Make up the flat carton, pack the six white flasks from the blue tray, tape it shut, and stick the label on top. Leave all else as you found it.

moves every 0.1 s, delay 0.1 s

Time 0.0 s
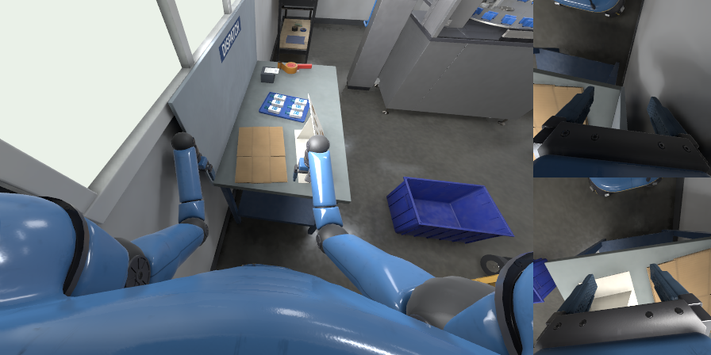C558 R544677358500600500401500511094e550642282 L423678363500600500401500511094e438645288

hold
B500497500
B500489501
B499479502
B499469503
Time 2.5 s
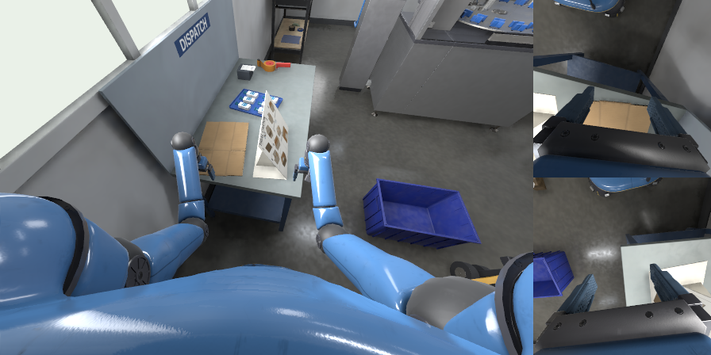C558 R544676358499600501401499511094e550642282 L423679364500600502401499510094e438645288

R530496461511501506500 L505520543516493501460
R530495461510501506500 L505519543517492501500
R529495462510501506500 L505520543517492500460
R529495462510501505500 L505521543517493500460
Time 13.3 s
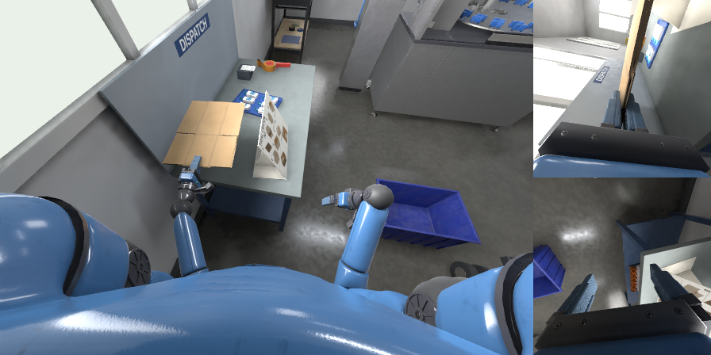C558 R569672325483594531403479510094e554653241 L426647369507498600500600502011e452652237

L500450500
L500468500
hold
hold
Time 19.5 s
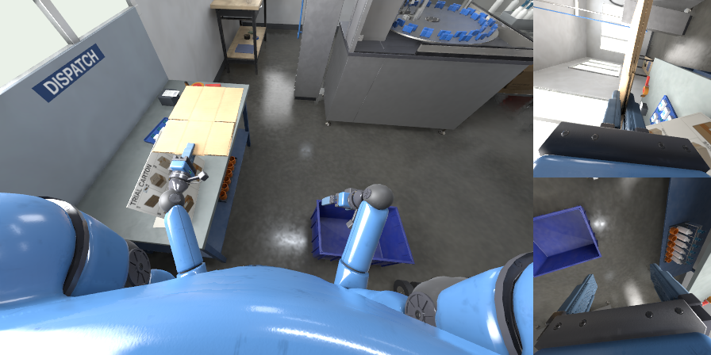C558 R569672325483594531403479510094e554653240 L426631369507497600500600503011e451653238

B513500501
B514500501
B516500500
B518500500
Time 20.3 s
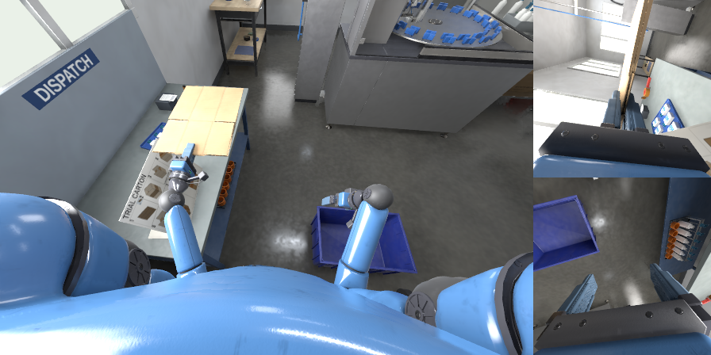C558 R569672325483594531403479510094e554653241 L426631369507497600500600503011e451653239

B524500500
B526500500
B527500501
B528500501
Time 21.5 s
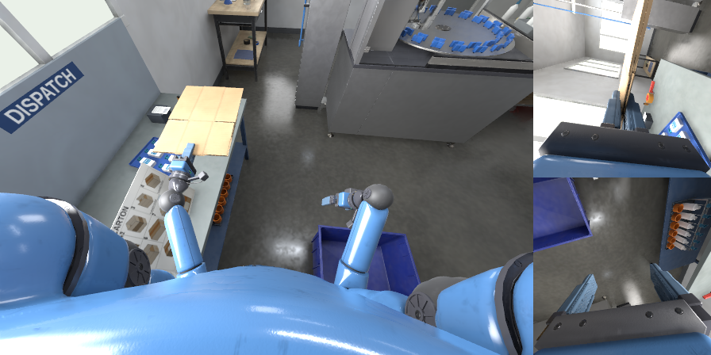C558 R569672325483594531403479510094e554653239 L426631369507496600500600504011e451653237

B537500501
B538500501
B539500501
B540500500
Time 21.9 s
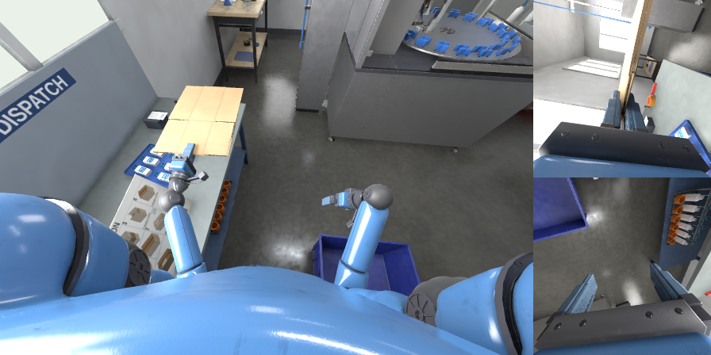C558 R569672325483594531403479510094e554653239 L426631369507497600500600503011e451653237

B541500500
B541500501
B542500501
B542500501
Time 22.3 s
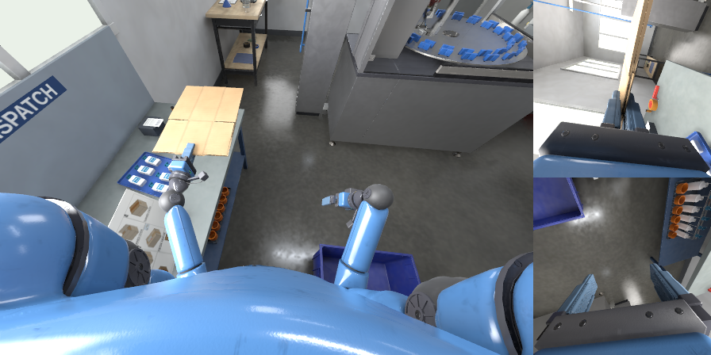C558 R569672325483594531403479510094e554653241 L426631369507497600500600503011e451653239

B542500501
B543500501
B543500501
B544500501
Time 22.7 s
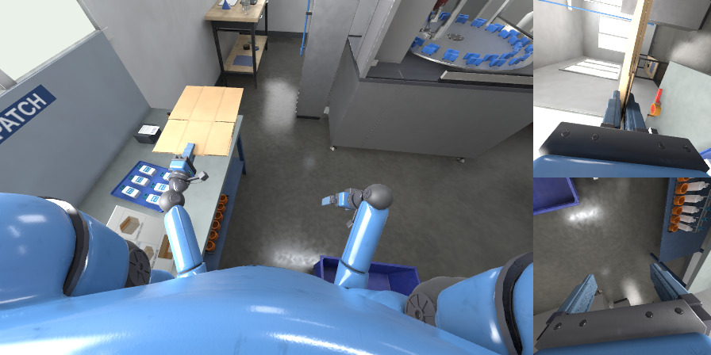C558 R569672325483594531403479510094e554653238 L426631369507496600500600504011e451653237

B544500501
B544500501
B544500501
B544500501
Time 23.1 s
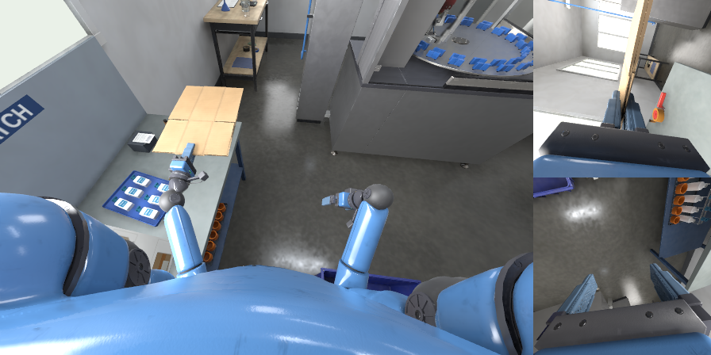C558 R569672325483594531403479510094e554653238 L426631369507497600500600503011e451653236

B544500501
B544500501
B544500501
B544500501
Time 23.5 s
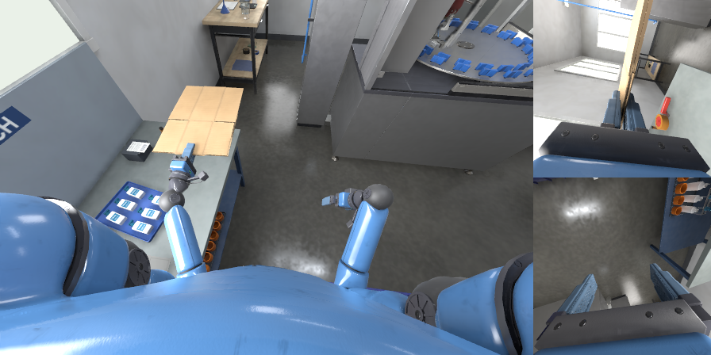C558 R569672325483594531403479510094e554653241 L426631369507497600500600503011e451653239

B544500501
B544500501
B544499501
B543499500
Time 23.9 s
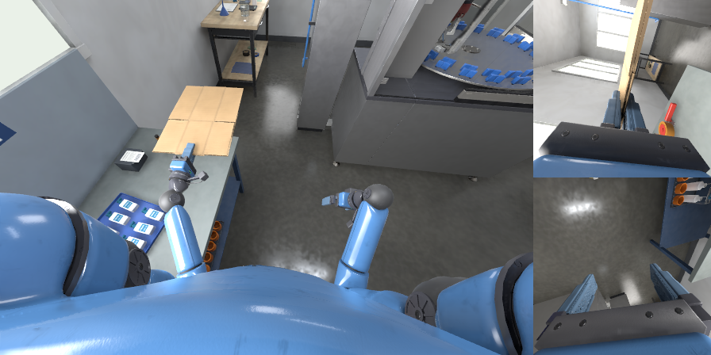C558 R569672325483594531403479510094e554653238 L426631369507497600500600503011e451653237

B542500500
B542500501
B542500501
B541500501
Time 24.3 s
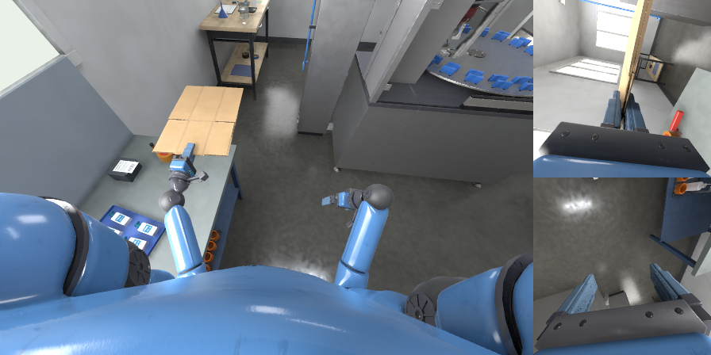C558 R569672325483594531403479510094e554653238 L426631369507497600500600503011e451653237

B540500501
B540500501
B539500501
B538500501
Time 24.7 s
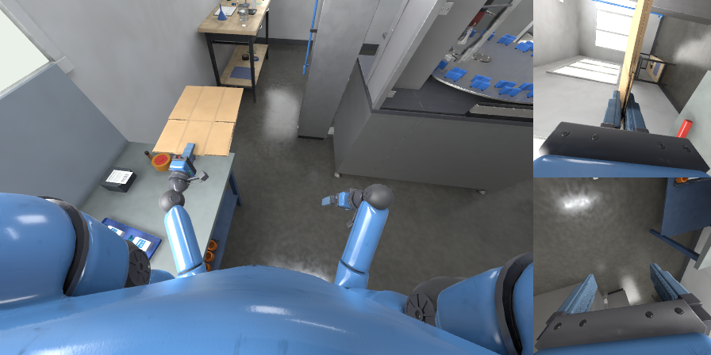C558 R569672325483594531403479510094e554653238 L426631369507497600500600503011e451653237

B537500501
B536500501
B535500500
B535500500
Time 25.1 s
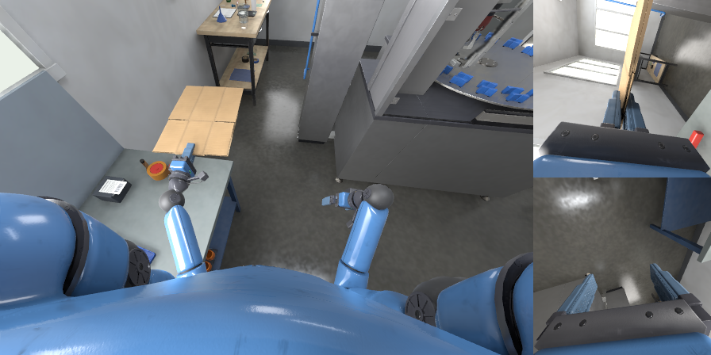C558 R569672325483594531403479510094e554653241 L426631369507497600500600503011e451653239

B534500501
B532500501
B531500501
B531500501
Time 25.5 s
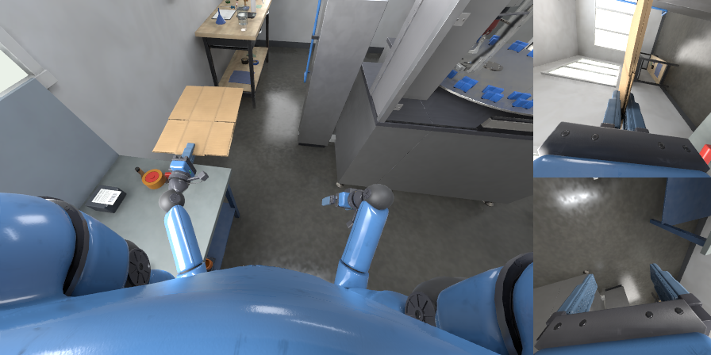C558 R569672325483594531403479510094e554653239 L426631369507497600500600503011e451653237

B530500500
B528500500
B526500501
L500498499 B525500501
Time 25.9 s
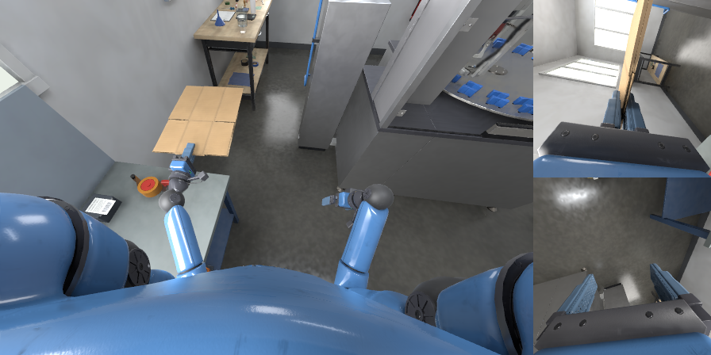C558 R569672325483594531403479510094e554653239 L426631369507497600500600503011e451653237

B524500500
B523500500
B522500501
B521500501
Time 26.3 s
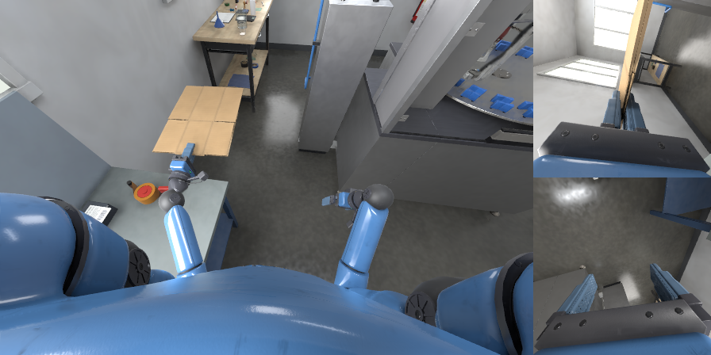C558 R569672325483594531403479510094e554653241 L426631369507497600500600503011e451653239

B519500500
B517500500
B516500500
B514500501
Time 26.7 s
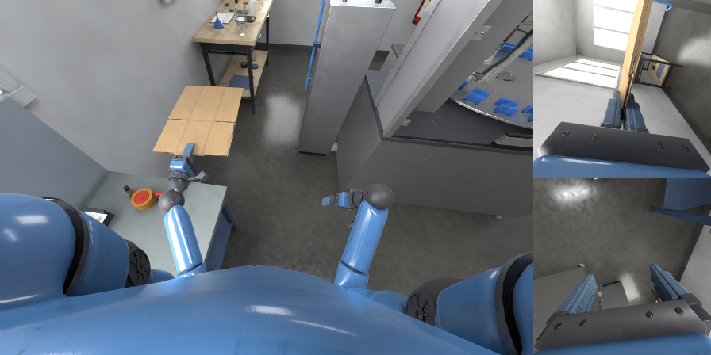C558 R569672325483594531403479510094e554653240 L426631369507497600500600503011e451653239

B513500501
B511500500
B510500500
B508500500
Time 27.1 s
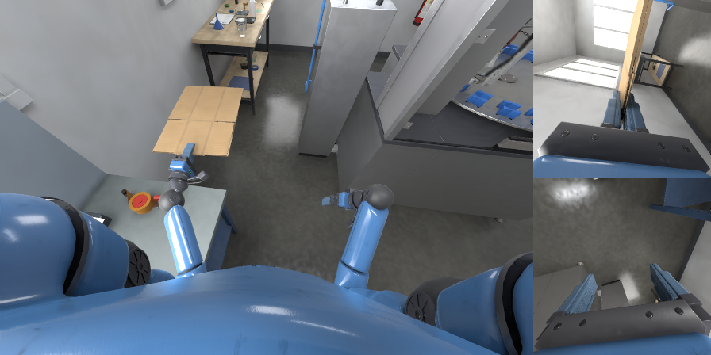C558 R569672325483594531403479510094e554653240 L426631369507497600500600503011e451653238

B507500500
B505500500
B504500500
hold
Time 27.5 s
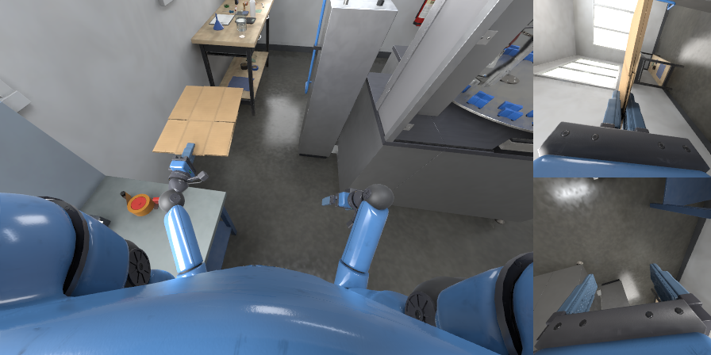C558 R569672325483594531403479510094e554653240 L426631369507497600500600503011e451653239

B501499501
B501499504
B501498510
B502497517
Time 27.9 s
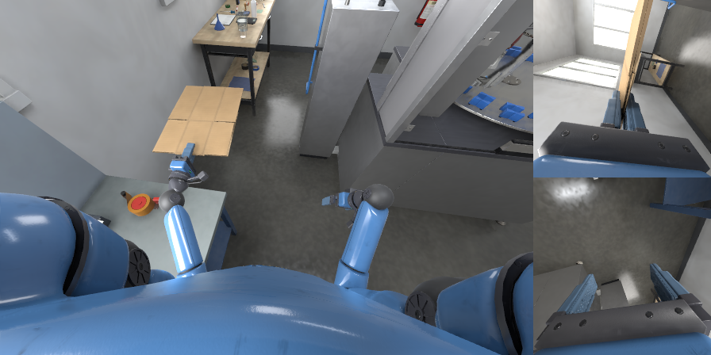C558 R569672325483594531403479510094e554653241 L426630369507497600500600503011e451653239

B503496523
B504496529
B504495535
B505494541
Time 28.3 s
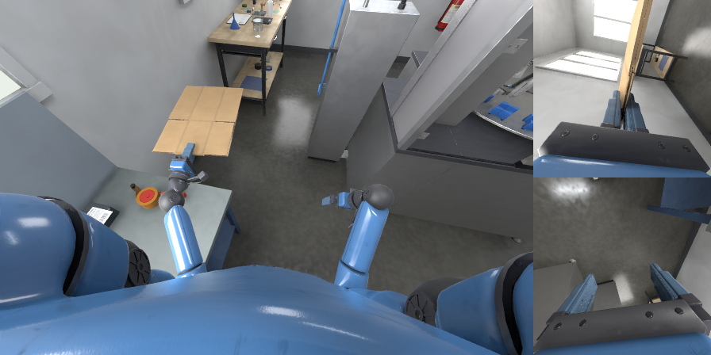C558 R569672325483594531403479510094e554653240 L426630369507497600500600503011e451653239

B505493546
B506492551
B507491556
B508490561
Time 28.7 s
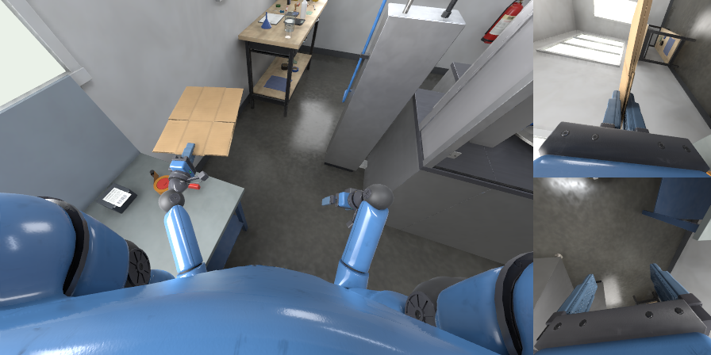C558 R569672325483594531403479510094e554653239 L426630369507496600500600504011e451653240

B508490565
B509489569
B509489572
B509489576
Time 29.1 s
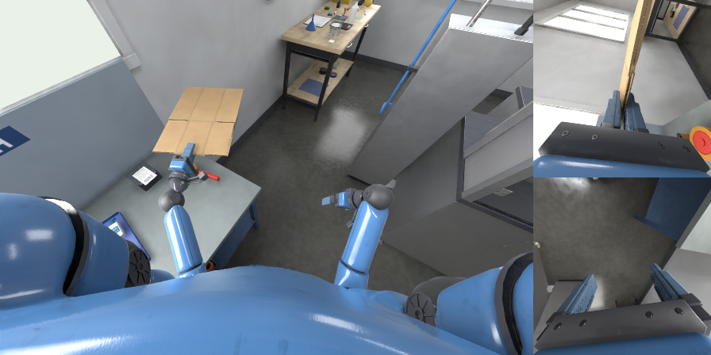C558 R569672325483594531403479510094e554653239 L426631369507497600500600503011e451653240

B510488579
B510487580
B510488581
B511488583
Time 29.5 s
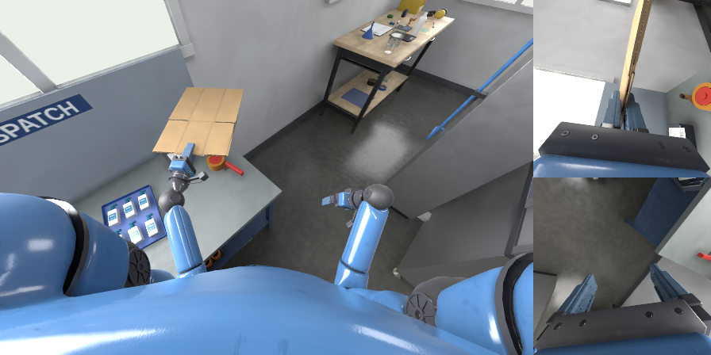C558 R569672325483594531403479510094e554653238 L426631369507497600500600503011e451653240

B511487583
B511487584
B511488584
B510488582
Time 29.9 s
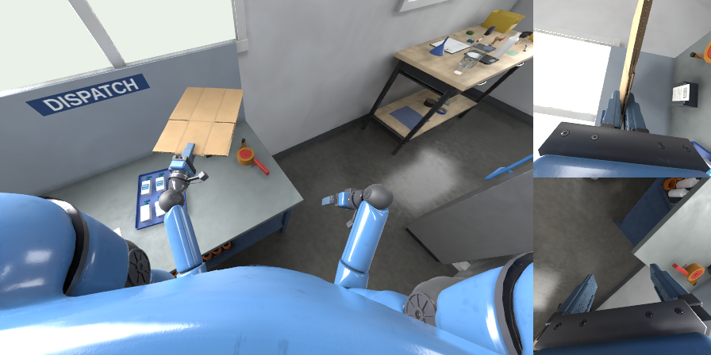C558 R569672325483594531403479510094e554653238 L426630369507497600500600503011e451653240

B510487581
B510488579
B510488577
B509489574
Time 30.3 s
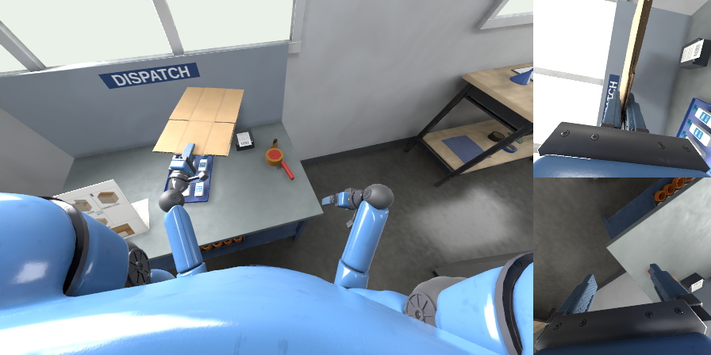C558 R569672325483594531403479510094e554653239 L426630369507497600500600504011e451653240

B509489570
B509490567
B508490563
B507491559
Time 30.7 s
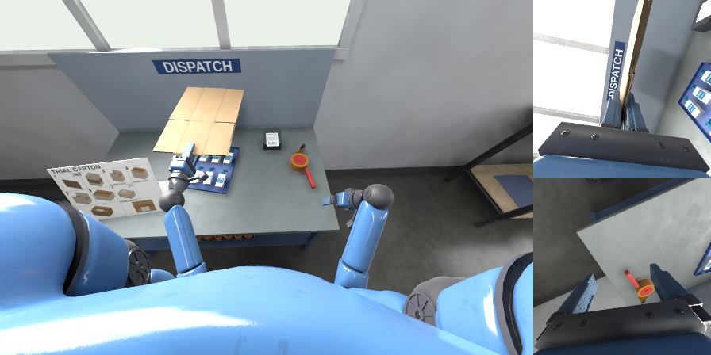C558 R569672325483594531403479510094e554653239 L426631369507497600500600503011e451653240

B506492554
B506492549
B505493543
B505494538
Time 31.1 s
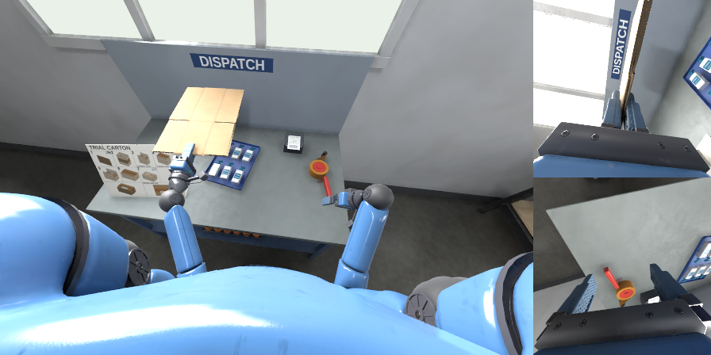C558 R570672325483594531403479510094e554653240 L426631369507497600500600503011e451653240

B504495532
B503496526
B502497520
B502498514
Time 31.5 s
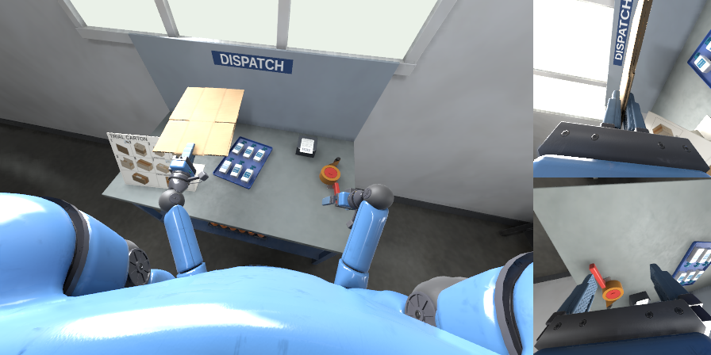C558 R569672325483594531403479510094e554653240 L426631369507497600500600503011e451653239

B501499507
hold
hold
R510509500500499503500 L515517495498511501500
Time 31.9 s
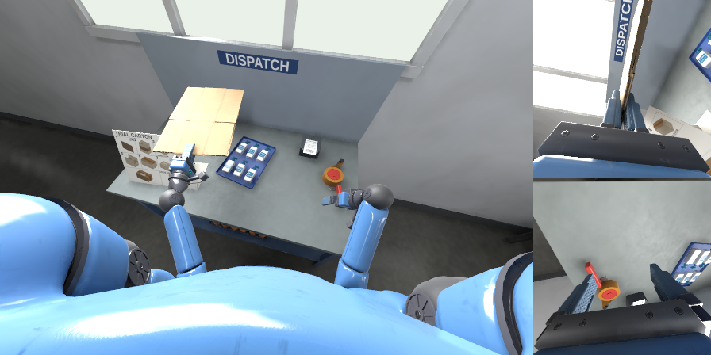C558 R569672325483594531403479510094e554653241 L426631369507497600500600503011e451653239

R519518502499498506500 L529534489495522501500
R523521503499498507500 L534537484496525501500
R523521503499498507500 L535536482499525502500
R523522502499498506500 L534536480501525502500
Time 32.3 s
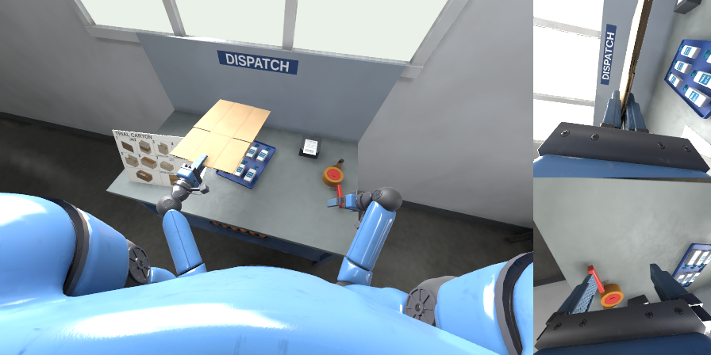C558 R577680326474592529405471508094e555653243 L438644364538503592498600498011e452653239

R522521501500498506500 L532536479501524501500
R522520501500499506500 L530537479501523501500
R522521502499499506500 L530537479501523501500
R522521502499498507500 L531537478500523500500
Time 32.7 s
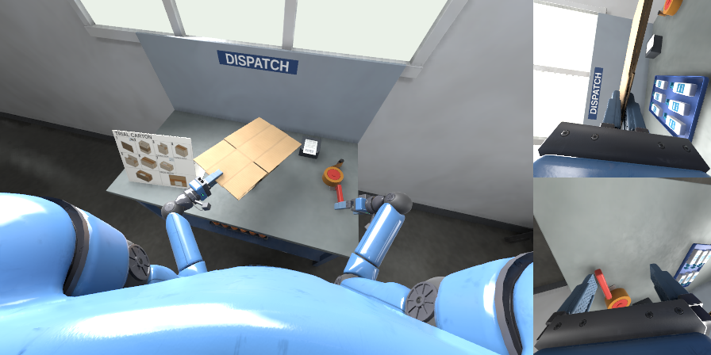C558 R587689327464589528408461506094e560653248 L452661355569504572495600500011e451653243

R523521502499498507500 L531537477500524500500
R523521502499498506500 L530537477500525501500
R521519502499498505500 L529537477499525501500
R512511501499499503500 L528538477499525500500
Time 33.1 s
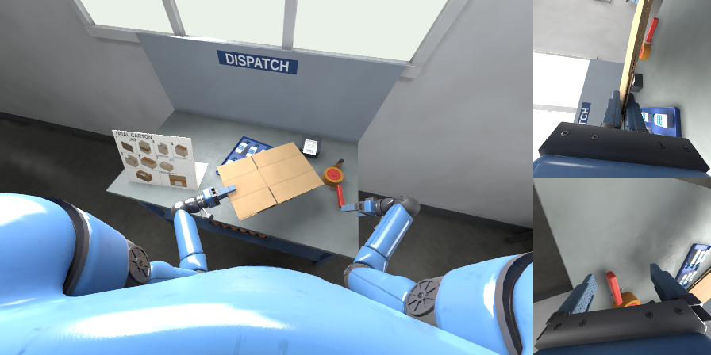C558 R597699328454585525413451503094e568651255 L465677345591505541494600502011e446653250

R504503500 L527538477499524500500
L526537476498524500500
L524533476498522500500
L514519485499513500500
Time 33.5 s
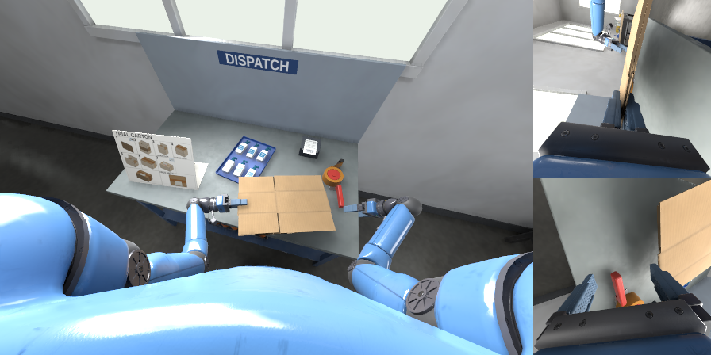C558 R599701328452584524413450503094e571650257 L477694335600505504495600502011e441652264

L505506495499504500500
hold
hold
hold
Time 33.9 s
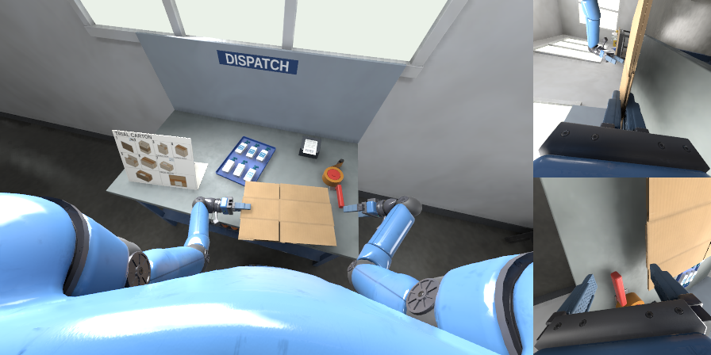C558 R599701328452585524413450503094e571650257 L480697332600506496494600501011e440651269

L499499500499500498500
R492501501 L502504500499500499500
R479503502 L506511500500500501500
R469504502 L509516499500499502500
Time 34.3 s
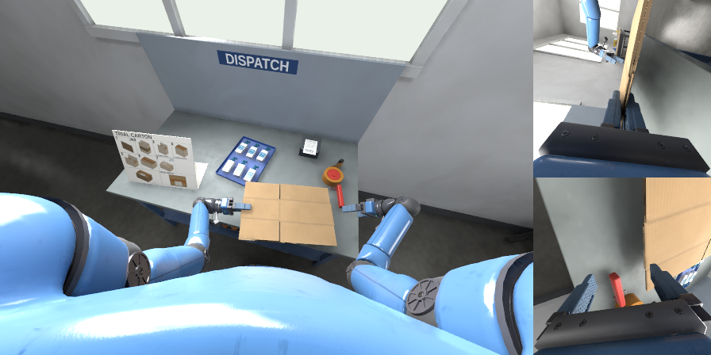C558 R596701329452585524413450503094e570650257 L480699332600506496494600500011e440651269

R467504501501499500500 L510517499500499502500
R468504502 L508516499500500502500
R470505502 L506514499
R473506501 L504512499500500501500
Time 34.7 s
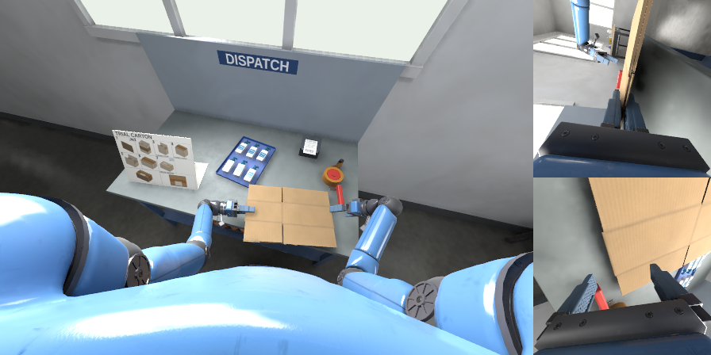C558 R582703330452585524413451502094e563652252 L484706332599510497490599500011e441651272

R475506501 L501509500
R478507501 L500506500500500500540
R482509500 L500502500500500500540
R487509500 L500499500500500500540
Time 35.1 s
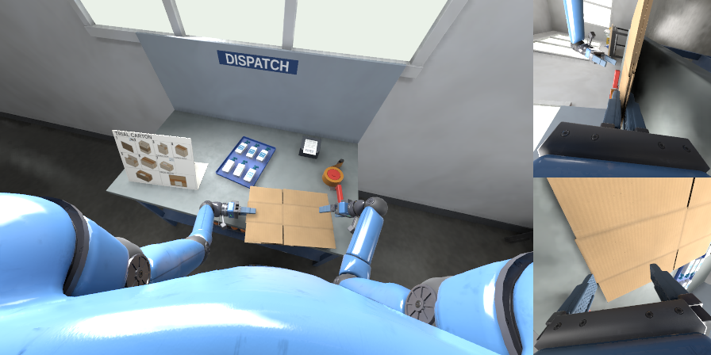C558 R572707330452585524413450502094e559653248 L485710332599512497488599500011e440650275

R488510500 L500499499500500499540
R491510499 L500499499500500499540
R496509499 L500499500500500499540
R499507500 L500499500500500500540
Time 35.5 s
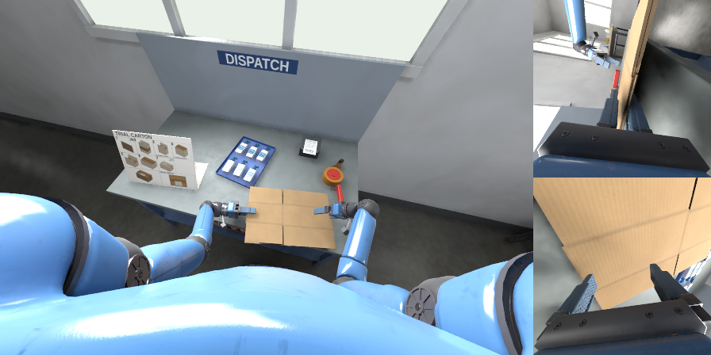C558 R567711330452584524413450502094e557653246 L485710332599512497488599500025e440650275

R500507500 L500499500500500500540
R500509500 L500500500500500500540
R500510500 L500500500500500500533
R500508500
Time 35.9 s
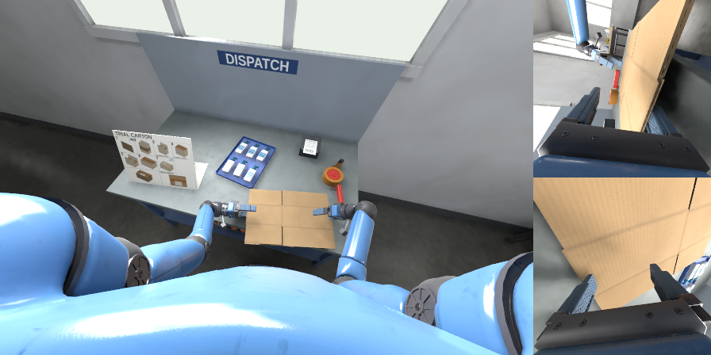C558 R567715330452584524413450502094e557653246 L485710332599512497488599500082e440650275

R500504500
L495500500500500502500
L488502501500500505500
L481503501500500509500
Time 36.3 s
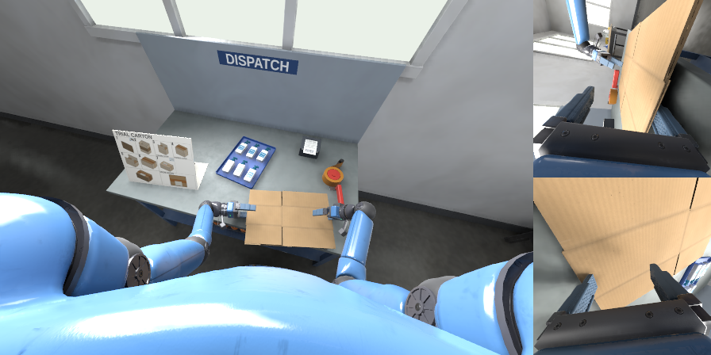C558 R567716330452585524413450502093e558653247 L483710332599514497486599501094e440650275

L477503501500500512500
L479501501500500513500
L482496501500500514500
R501497500 L488492500500500515500
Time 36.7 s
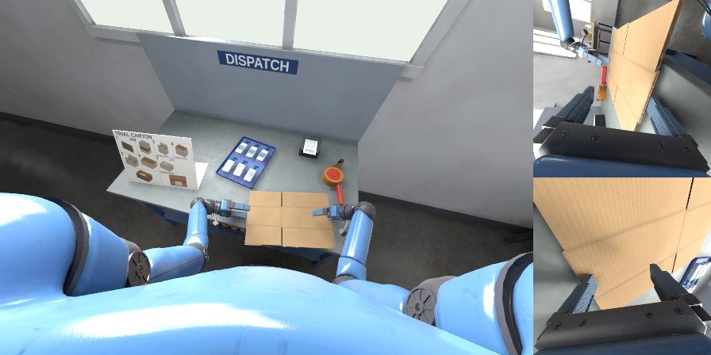C558 R567716330452585524413450502093e558653247 L474711332595531497469595501094e440651270

R501490500 L496487500501500516500
R502482501 L504489501503498519500
R506476501501500499500 L511497502506495524500
R515479502502501499500 L515503503509492527500
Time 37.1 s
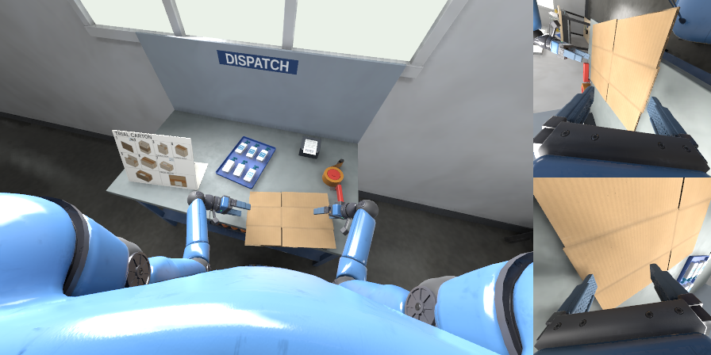C558 R568711330452585524413450502094e557653246 L473707332582557501443582502094e444653259

R526490505504503501500 L515504504511491528500
R525498506505503501500 L514503504511492528500
R512501503 L513502504511492528500
R502500501 L510500503510493521500
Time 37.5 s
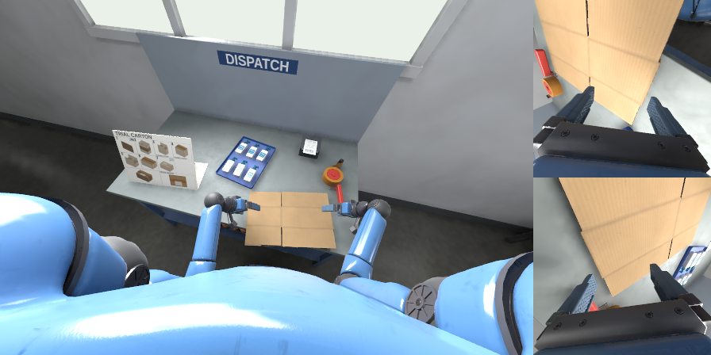C558 R577707332453583531413450502094e559653248 L479708334549585520413550503094e446653244

R500500500500500500500 L504499501505497509500
hold
hold
hold
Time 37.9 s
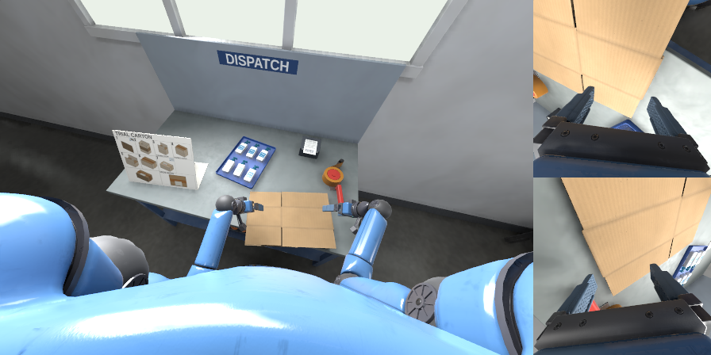C558 R577707332453583531413450502094e560653248 L481708335537589528407537502094e444653240

R496508498499500500500 L499509500499501500500
R492516496497499500500 L498517500497503500500
R493521496496498500500 L499521500496503500500
R496521499496498500500 L501522500496502500500
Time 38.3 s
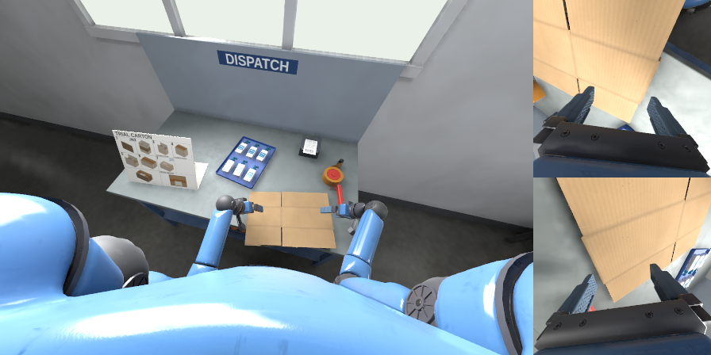C558 R575712331453584528413450503094e559653248 L481713335537590524407538504094e444653242

R498517500 L502517500497501500500
R498511500 L502511500
R494505500 L503505500
R490501500 L504503499
